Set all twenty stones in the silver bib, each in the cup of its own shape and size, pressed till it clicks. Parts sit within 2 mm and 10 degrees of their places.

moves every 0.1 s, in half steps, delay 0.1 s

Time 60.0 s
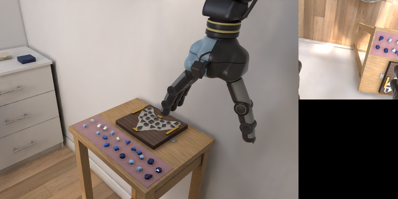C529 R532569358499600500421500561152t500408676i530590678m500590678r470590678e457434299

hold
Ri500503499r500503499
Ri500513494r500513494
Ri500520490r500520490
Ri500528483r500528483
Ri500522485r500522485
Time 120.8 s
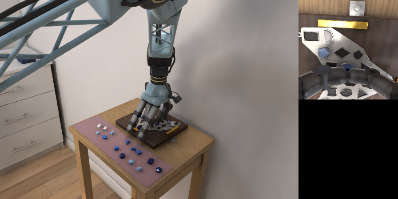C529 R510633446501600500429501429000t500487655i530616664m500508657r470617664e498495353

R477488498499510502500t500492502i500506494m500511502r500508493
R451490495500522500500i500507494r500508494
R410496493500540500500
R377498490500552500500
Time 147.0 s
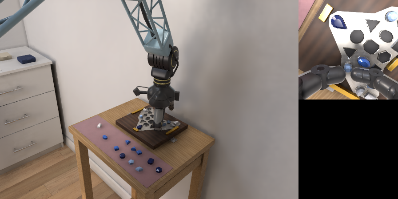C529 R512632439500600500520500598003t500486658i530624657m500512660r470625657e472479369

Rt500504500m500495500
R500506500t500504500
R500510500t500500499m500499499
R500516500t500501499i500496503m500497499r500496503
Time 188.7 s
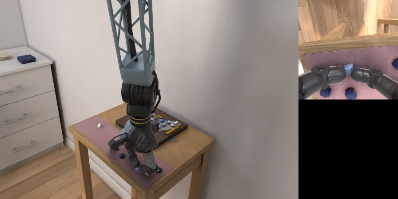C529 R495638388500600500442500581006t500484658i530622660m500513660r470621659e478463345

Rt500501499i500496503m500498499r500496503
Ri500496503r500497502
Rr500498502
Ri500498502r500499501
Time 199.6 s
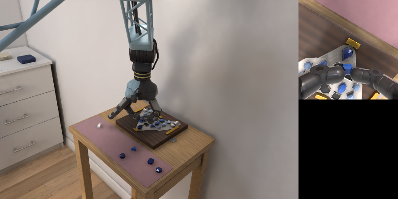C529 R496629447499600499408499540008t500482658i530616664m500514660r470616664e481482363

R538504556502544497500
R522504527502522497500
R508504509
R503504500501500498500
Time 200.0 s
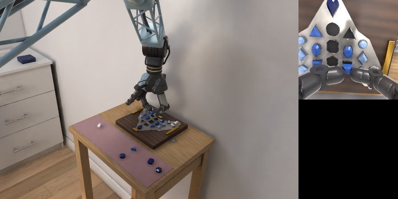C529 R505630460499600499429500570008t500482658i530616664m500514660r470616664e479491372

hold
hold
hold
R500504500
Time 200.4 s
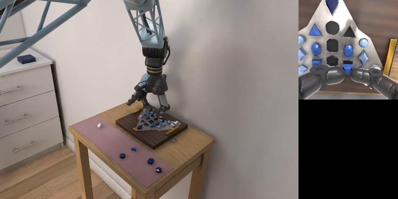C529 R506630460500600500429500570008t500482658i530616664m500514660r470616664e479491372

R498506499
R498510499
R500510500
R500510500
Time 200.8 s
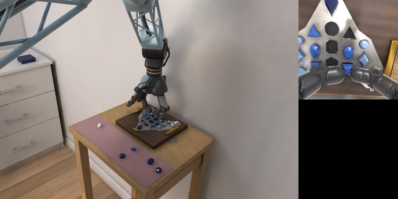C529 R505632460500600500429500570008t500482658i530616664m500514660r470616664e479492372

R500506500t500501499m500499500
R500502500i500501499
R500502500t500499500i500501500m500501500
hold
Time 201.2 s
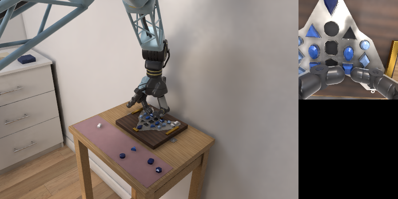C529 R506633460500600500429500570008t500482658i530615665m500514660r470616664e480492373

Rt500498500i500501499m500502500
hold
Rt500499500
Rm500503501
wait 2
Rm500503502
hold
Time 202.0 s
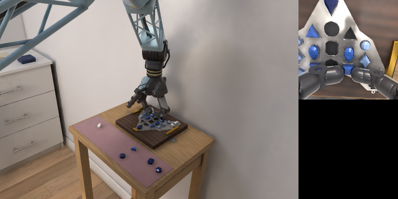C529 R506633460500600500429500570011t500481658i530616664m500515659r470616664e480493373

R500496500m500503502
R500492500t500504500i500509492m500498501r500509493
R499488502t500506500m500495500
R500490500i500507494
Rt500505500m500495500
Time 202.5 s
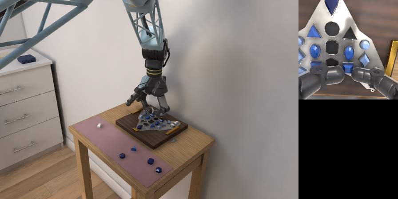C529 R505632460500600500429500570007t500483658i530622659m500514660r470622660e479492372

R500502500t500504500m500495500
R500508500t500504500
R500514500t500504500m500497500
R500520500t500500499i500498502m500498499r500498502
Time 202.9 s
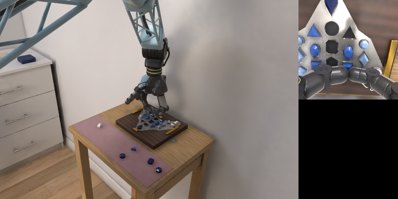C529 R505632460500600500429500570000t500488658i530625657m500509660r470624657e479492373

R500528500i500495504r500495504
R500532500i500495505r500494505
R501530498i500496504m500498501
R501530498i500496503r500496503
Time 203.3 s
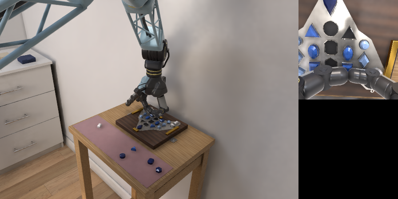C529 R505633461500600500429500570000t500488655i530621660m500508657r470620661e479493373

Ri500499501
hold
hold
R501520498
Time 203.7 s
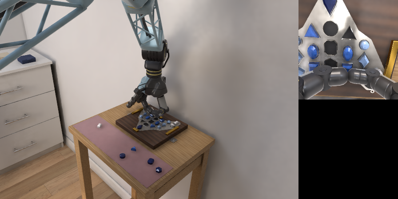C529 R505633461500600500429500570000t500488654i530617664m500508657r470617663e479493373

R500512497i500501499r500499501
R499500492t500498503i500502498m500501503r500501499
R496488482t500494503i500504496m500507503r500506496
R487486455t500491502i500505496m500510502r500508493
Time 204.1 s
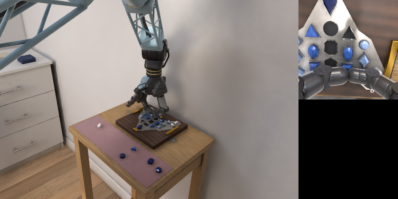C529 R505633460500600500429500570000t500488656i530618663m500508658r470616664e479492373

R477490425i500503497m500509501r500507494
R467496398500502500500i500504497e500436447
R462498384i500505496e497434445
R460500377i500507494
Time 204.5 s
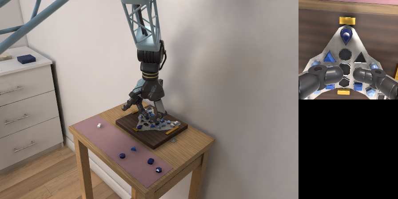C529 R500631442501600500429500571015t500480658i530618663m500518660r470624657e478478362

R460502380499502502500i500505496
R464512388i500502498
R471518406i500501499
R480520437
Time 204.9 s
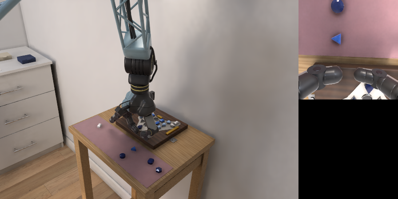C529 R492632420501600501430500572016t500479658i530624658m500519660r470624657e476468355

R490516467
R496508489
hold
hold
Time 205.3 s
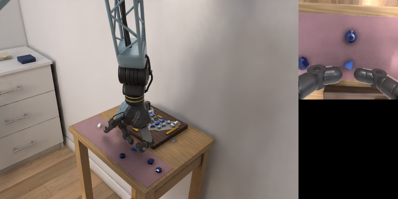C529 R490635412500600500430500571017t500479658i530625657m500519660r470624657e475466353

hold
R502506501
R503512500
R501514498
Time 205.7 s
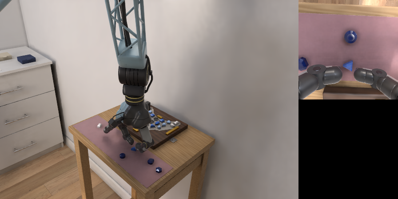C529 R490636412500600500430500572017t500479658i530625657m500519660r470624657e476467354

R500514500t500502500m500498500
R500510500t500501500i500499501m500498499r500499501
R500508500i500497503m500498499r500496504
Ri500500499r500501500
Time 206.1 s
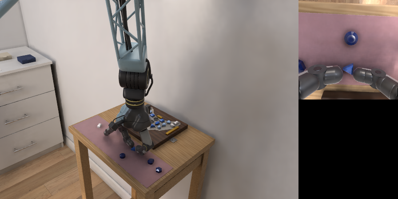C529 R490638412500600500430500572014t500480658i530624658m500517660r470624658e476469355

R500500500t500501500i500499501m500498500r500498502
Ri500502498m500499500r500502498
Rt500504500i500503497m500496500
Rt500505500m500496500
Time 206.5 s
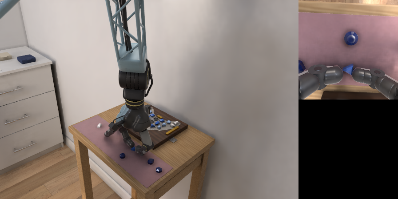C529 R490639412500600500430500572011t500481658i530622659m500515660r470622659e476469355

Rm500496500
Rt500500499m500499500r500502498
Rt500500499i500501499m500498499r500500499
Rr500499501
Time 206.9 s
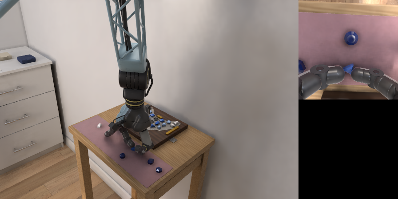C529 R490638412500600500430500572009t500482658i530621660m500514660r470622660e476469355

Ri500499500r500499500
Rr500501499
Ri500501499
Rr500496503
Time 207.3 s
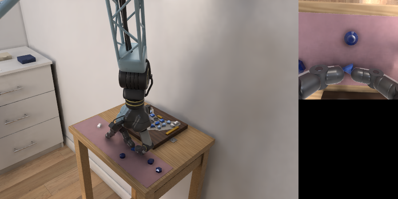C529 R490638412500600500430500572009t500482658i530616665m500514660r470620661e476469355

hold
R500492500
R500480500
R501464506500498500500
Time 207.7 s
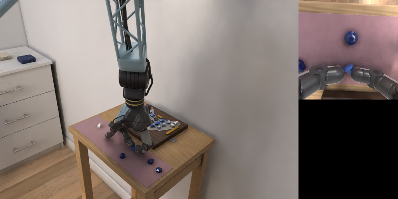C529 R490637412500600500430500571009t500482658i530616665m500514660r470616664e476469355

R502458517500494500500
R507466548500480500500
R513480580500468500500
R518494609500456500500
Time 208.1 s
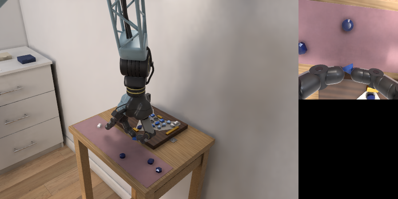C529 R491630419500600500423500564009t500482658i530616664m500514660r470616664e475466352

R522500624500450500500
R518502619500452500500
R516504602500458500500
R509506567501472498500
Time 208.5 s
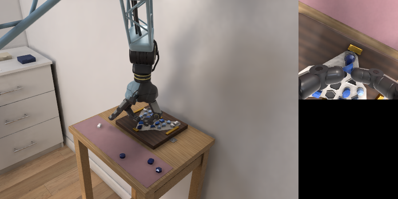C529 R495630443499600499406500534009t500482658i530616664m500514660r470616664e481479360

R506506535501486498500
R502502511
hold
hold
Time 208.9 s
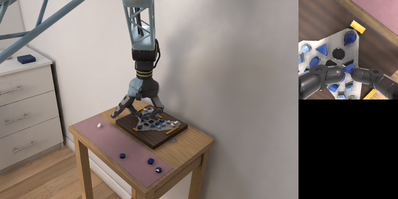C529 R496631450500600499403500524009t500482658i530616664m500514660r470616664e483485364

R500504500
R499506502503502500500
R499510502
R498510499500502500500
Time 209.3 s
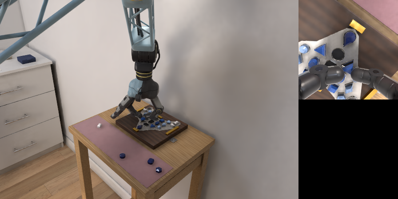C529 R496632450500600501403500525009t500482658i530616664m500514660r470616664e483486364

R500508500
R500506500i500503498
R500504500i500501499m500499500
Rt500499500i500499500m500501500
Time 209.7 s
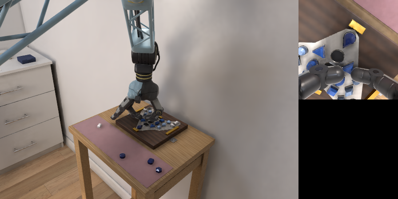C529 R496633450500600500403500526009t500482658i530617664m500514660r470616664e483486365

R500502500i500499501
Rt500498500i500498502m500502500
Ri500497503
Rt500499500i500501500m500502500r500501500
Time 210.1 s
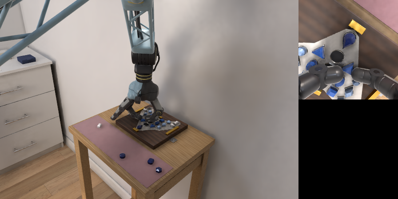C529 R496634450500600500403500526011t500480658i530616665m500515660r470616664e483487365

Ri500505496r500505497
Rt500501500i500507494r500506495
Ri500508493r500505495
Rr500505496
hold
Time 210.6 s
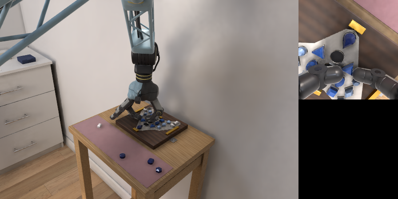C529 R496634450500600500403500526013t500480658i530619662m500517660r470619662e483487365

R498496499
R498492499t500502500i500505495m500498500r500504496
R497488500t500505500m500495500
R497488500
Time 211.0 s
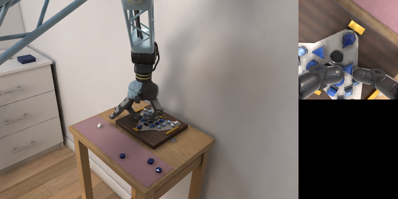C529 R496633450500600500403500526011t500481658i530620661m500516660r470622660e483486365

R497492500t500500499i500505496m500495500
Rm500495500
R500502500t500502499i500504496m500498499r500504497
R500510500t500503499i500501499r500502498
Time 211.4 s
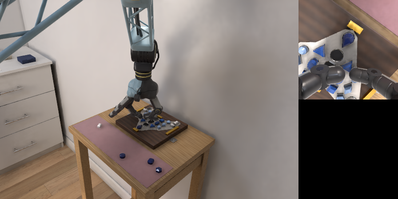C529 R495631450500600500403500526005t500483658i530622660m500511660r470620661e482485364

R500518500t500503500i500503498m500497500r500504496
R500522500t500501500m500500501
R498526499i500502498m500499500r500499500
R497530500i500497503r500496504
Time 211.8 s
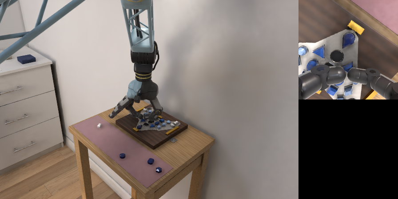C529 R496633450500600500403500526001t500484657i530623659m500509658r470624658e483486365

Ri500494505r500495504
Rr500495504
R497526500
Ri500498502r500497502
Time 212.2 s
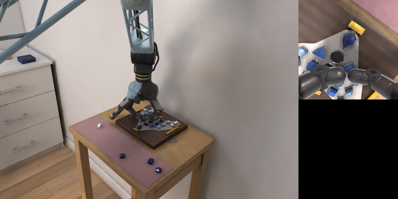C529 R496633450501600500403500526002t500484655i530618663m500509656r470618662e483486365

hold
R497520500
R497510500i500501499m500499503
R497498500499498502500t500499502i500503497m500502503r500502499
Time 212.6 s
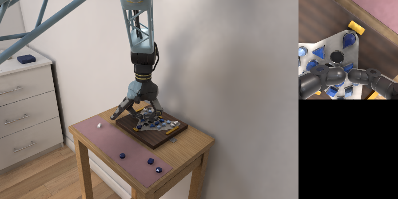C529 R496633450501600500403500526002t500484655i530617664m500509657r470616664e483486365

R498488496499496502500t500495502i500505496m500508503r500506496
R502488481500486500500t500492502m500512502r500508494
R506490459500470500500t500493501m500511501r500506495
R511496428500448500500i500505496
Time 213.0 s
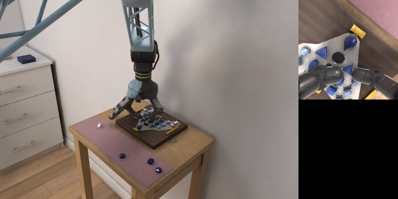C529 R495631448500600500402500518015t500479658i530620661m500517660r470623659e483485364

R516500402500428500500i500504496m500503500
R517500385500418500500
R516500382499414502500i500504497e552480401
R518502380499412502500i500503497
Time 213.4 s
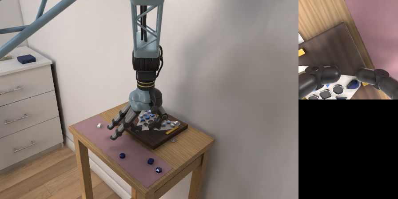C529 R499631427501600500406501465022t500476658i530621660m500522660r470624657e490479349

R521504383499414502500i500503497
R519510392497422500500
R513518410497434500500
R509520442499456502500
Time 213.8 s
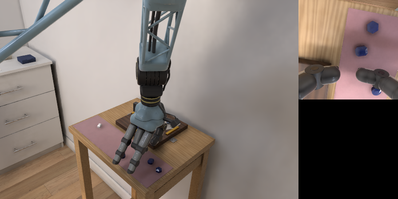C529 R502632403501600500444500417023t500476658i530624657m500522660r470624657e499476328

R507514468499478502500
R502508487500492500500
hold
hold
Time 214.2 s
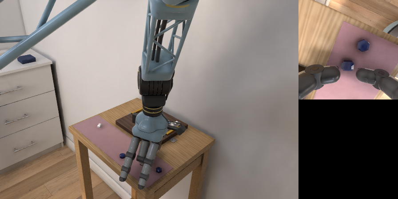C529 R503635397500600500458500409023t500476658i530624657m500522660r470624657e503477322

hold
R500506503
R500510503
R502514501500502500500
R500514500t500502500m500498500
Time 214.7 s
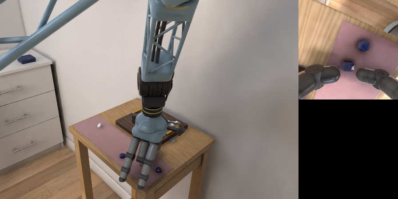C529 R503636397500600500457500410023t500476658i530624657m500522660r470624657e503478323

R500510500t500502499i500499501m500498499
R500506500i500496504m500498499r500498502
Rt500499500i500501500m500499500r500500499
Rt500501500i500498501m500498500r500499501
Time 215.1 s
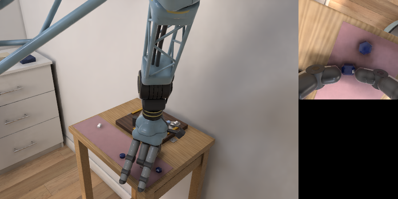C529 R503638397500600500457500410020t500477657i530624658m500520660r470624658e503479324

Ri500502498m500499501r500502498
Rt500504500m500496500r500503497
Rt500505500m500495500
Rm500495500
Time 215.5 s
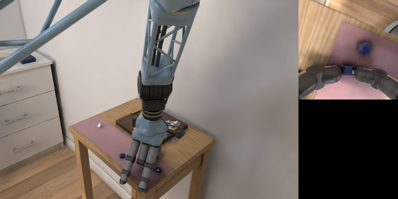C529 R503638397500600500457500410017t500478658i530621660m500519660r470622659e503479324

Rt500499500m500499500
Rt500500499i500501499m500498498r500502498
Ri500499501r500500499
Rt500502499i500498501m500497499r500499500
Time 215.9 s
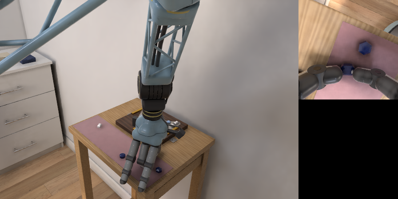C529 R503638397500600500457500410014t500479658i530621660m500517660r470619662e503479324

Ri500499501
hold
Ri500497503
Ri500499501r500505496
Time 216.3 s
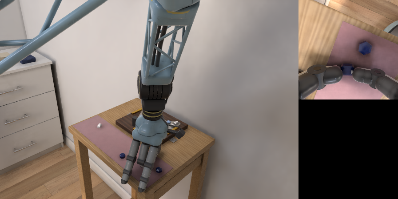C529 R503638397500600500457500410014t500479658i530621661m500516660r470614666e503479324

R500492500
R499480504
R498466519500504500500
R501458538500508500500
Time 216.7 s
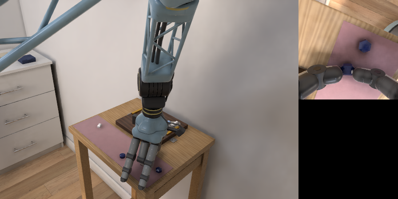C529 R503634398500600500456500410014t500479658i530620662m500517661r470617664e502477323

R501466568500512500500
R499482594500516500500
R498494612499520502500e498538569
R500498616500522500500e496544575
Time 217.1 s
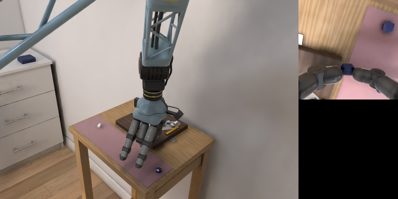C529 R503629414500600500447500415014t500479658i530620662m500517661r470617664e501478329

R502500614500522500500e489544577
R500500613501520498500e485544576
R499502604501518498500
R501504588501516498500
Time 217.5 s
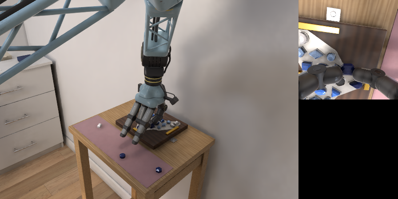C529 R504629438499600499435499424014t500479658i530620662m500517661r470617664e499488345

R501504558501510498500
R500504530501506498500
R500502510
hold
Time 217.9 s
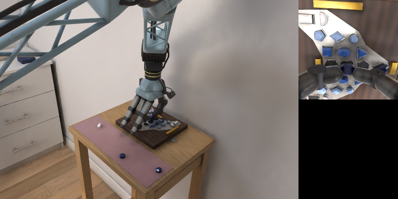C529 R504630449500600499429499429014t500479658i530620662m500517661r470617664e497494355

hold
hold
R498502499
R497506500501502498500
